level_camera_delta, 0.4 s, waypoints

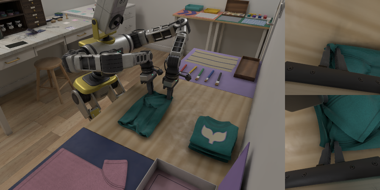R 53 643 991, 16 98 -10, -47 -1 -88, 11. L 154 644 942, -2 100 0, -47 -1 -89, 14. Base. Camera 660, 0 56 83, 100 -1 0

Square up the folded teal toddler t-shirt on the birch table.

R500503500500500500497 L500503501502500500496 B500500500
